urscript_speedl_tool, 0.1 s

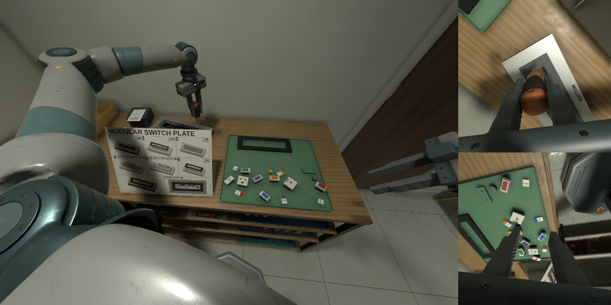R 410 389 220, -38 90 19, -45 0 -89, 46. L -162 474 657, 0 100 0, -66 0 -75, 32. Base. Head 27 50. Camera 671, 0 77 64, 100 0 0

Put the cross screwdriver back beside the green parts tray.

speedl(in_tool([0.000, 0.000, 0.000, 0.00, 0.00, 0.00]), a=5) # right
rq_move(163) # right
speedl(in_tool([0.003, 0.009, -0.010, 0.00, 0.00, 0.00]), a=5) # left
rq_move(210) # left
set_base([0.000, 0.000, 0.00])
set_head([0.00, 0.00])
